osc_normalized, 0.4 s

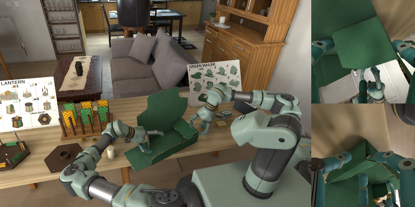R 538 -104 896, 9 23 -97, -63 77 13, 47, tips 0 -32 146, 27 16 146, -27 16 146. L 546 140 859, 14 -81 -57, 98 20 -3, 111, tips 0 64 147, 55 -32 147, -55 -32 147. Base. Camera -199 310 1605, 81 -19 -56, -22 -98 1

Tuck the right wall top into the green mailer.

[-0.011, -0.011, -0.026, -0.020, 0.003, 0.109, 0.54, 0.000, 0.046, -0.012, -0.054, -0.029, -0.015, 0.046, -0.028, -0.015, 0.000, 0.000, 0.000, 0.000, 0.000, 0.000, -0.77, 0.000, 0.000, 0.000, 0.000, 0.000, 0.000, 0.000, 0.000, 0.000, 0.000, 0.000, 0.000]
